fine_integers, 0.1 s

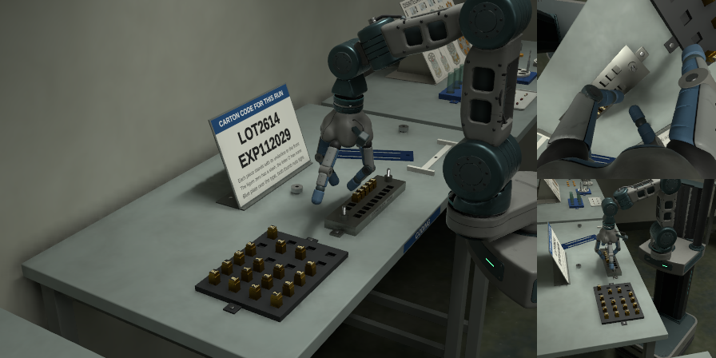R 420 -111 984, 3 -3 -100, 77 -63 4, 19, tips 0 -19 157, 112 0 148, 0 19 158, -115 0 146. Base. Camera 706 1186 1604, -9 -90 -42, -99 11 -3
42025,-11085,98439,28036,13242,281,1946,0,-1908,15684,11183,0,14757,0,1938,15751,-11471,0,14565,0,0,0

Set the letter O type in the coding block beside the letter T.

46466,-7810,98532,28114,13277,293,2091,0,-1961,15695,12183,0,13957,0,1995,15776,-12371,0,13865,2,0,-2
